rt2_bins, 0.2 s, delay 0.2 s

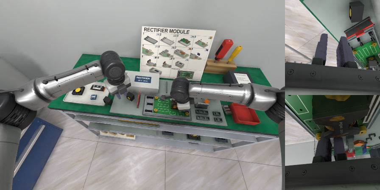R 477 -259 54, -9 -41 -91, 98 -22 0, 9. L 532 71 151, 0 0 -100, 51 -86 0, 21. Camera 230 -6 587, 55 -5 -84, -9 -100 0

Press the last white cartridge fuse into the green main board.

0 128 128 130 128 128 128 255 128 128 128 128 128 128 197
